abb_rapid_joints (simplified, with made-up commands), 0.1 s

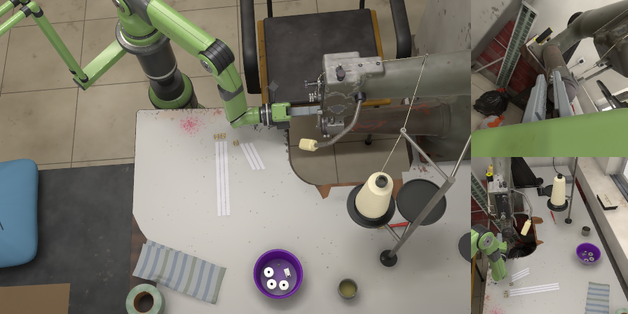R joints 1 80 98 99 108 -101, 531 162 81, 70 71 0, 27 -27 93, 14. Camera 921 -418 1406, -33 22 -92, 73 68 -10
MoveAbsJ [0.9,80.2,98.2,99.3,108.0,-101.2], v10, fine, tool0;
g_MoveTo 13.6;

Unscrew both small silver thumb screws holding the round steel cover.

MoveAbsJ [0.5,80.3,97.2,100.0,107.2,-100.5], v50, fine, tool0;
